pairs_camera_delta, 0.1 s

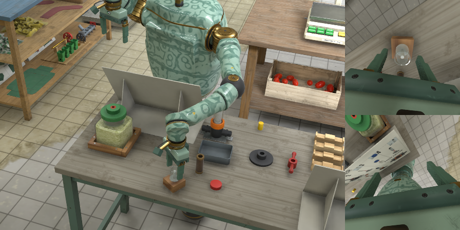R -238 -328 1855, -3 81 59, -78 -39 49, 110. L 8 199 1644, -4 80 59, -47 -54 70, 68. Base. Camera 2009, 3 -81 -59

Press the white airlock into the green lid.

R: position x=+0 y=+0 z=+0 | L: position x=+0 y=+11 z=+8 rotation rx=-0.1 ry=+0.0 rz=+0.0
